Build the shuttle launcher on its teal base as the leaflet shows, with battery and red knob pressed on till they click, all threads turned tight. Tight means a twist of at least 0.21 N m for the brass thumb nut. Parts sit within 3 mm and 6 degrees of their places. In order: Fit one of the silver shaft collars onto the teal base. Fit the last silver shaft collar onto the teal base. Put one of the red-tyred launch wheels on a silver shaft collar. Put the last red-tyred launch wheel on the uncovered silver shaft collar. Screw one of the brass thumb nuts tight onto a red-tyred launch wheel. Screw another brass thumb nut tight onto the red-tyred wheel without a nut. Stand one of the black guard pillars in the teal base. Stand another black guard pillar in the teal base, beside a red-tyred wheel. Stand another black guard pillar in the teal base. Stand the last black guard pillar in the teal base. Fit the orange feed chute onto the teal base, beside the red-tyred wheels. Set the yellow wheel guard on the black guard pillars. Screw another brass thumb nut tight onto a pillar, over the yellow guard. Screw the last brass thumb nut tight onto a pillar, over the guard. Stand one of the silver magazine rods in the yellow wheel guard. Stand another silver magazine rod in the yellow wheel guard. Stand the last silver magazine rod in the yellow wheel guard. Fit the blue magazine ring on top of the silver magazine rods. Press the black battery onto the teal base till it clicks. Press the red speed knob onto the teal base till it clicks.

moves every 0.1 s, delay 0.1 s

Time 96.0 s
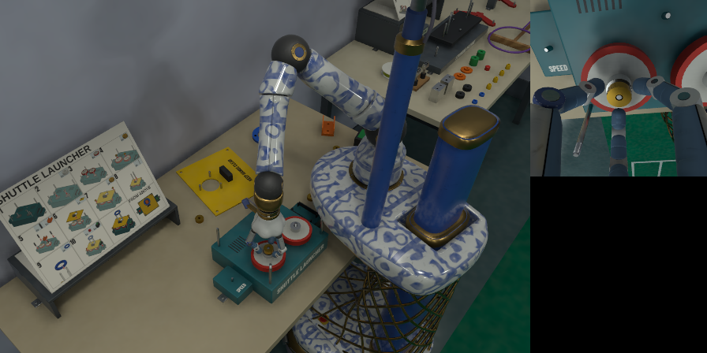C545 R503790471499600500594500533037t500474647i523513647m477513646e517669526

R500500500500449500500
R500500500500469500500
R500500500499490500500
hold
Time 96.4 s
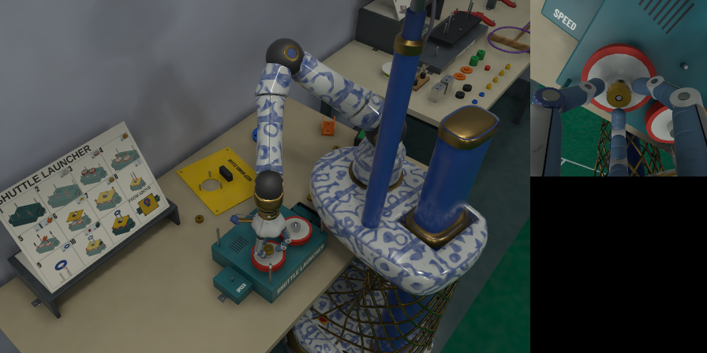C545 R503790471499600500551500586037t500474647i523513647m477513646e514675532

hold
R500500500500502500500t500504499i497498499m502499500
R500500500500503500500t500506499i495497499m504498500
R500499500500503500500t500506500i495497500
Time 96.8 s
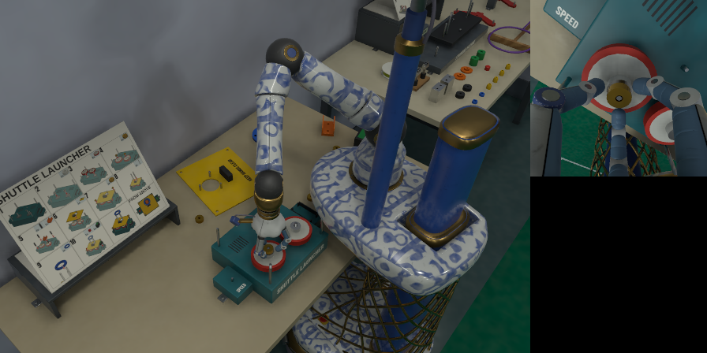C545 R503790471499600500551501586034t500476647i522512647m478513646e514675532

R500499501500504500500t500505500i496498500m504498500
R500500501500507500500t500504500i496498500m504498500
R500500500501513500500t500501500i495497500
R501500500501530499500t500502499i498499499m501499499
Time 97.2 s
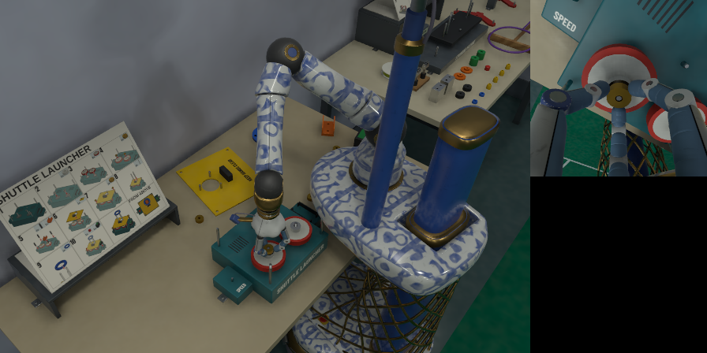C545 R503790471499600499557501582026t500480647i518510647m481511646e515674532

R501500500500546499500t500506498i494498497m505496498e504492492
R501500500500552500500t500509496i490496495m508494496
R501500500500554500500t500510496i488495494m509494496
R501499500501555500500
